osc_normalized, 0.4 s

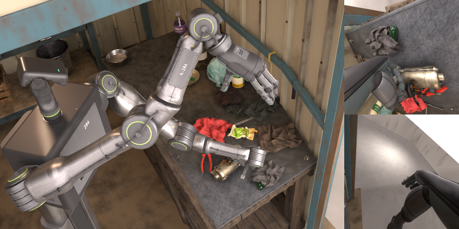R 704 97 907, 0 0 -100, 100 0 0, 114, tips 18 -13 147, 25 124 148, 5 125 149, -15 125 145, -33 123 122. L 554 485 95, -83 41 -38, -53 -34 78, 0, tips 21 -45 128, 23 -65 130, 8 -53 75, -12 -51 66, -26 -49 60. Camera 902 -801 1727, -32 64 -70, 94 33 -13

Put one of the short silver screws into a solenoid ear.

[0.000, 0.000, 0.000, 0.000, 0.000, 0.000, -1.00, 0.000, 0.000, 0.000, 0.000, 0.000, 0.000, 0.000, 0.000, 0.000, 0.000, 0.000, 0.000, 0.000, 0.000, 0.000, 0.009, 0.037, 0.010, -0.006, -0.073, 0.162, 1.00, 0.000, 0.000, 0.000, 0.000, 0.000, 0.000, 0.000, 0.000, 0.000, 0.000, 0.000, 0.000, 0.000, 0.000, 0.000]
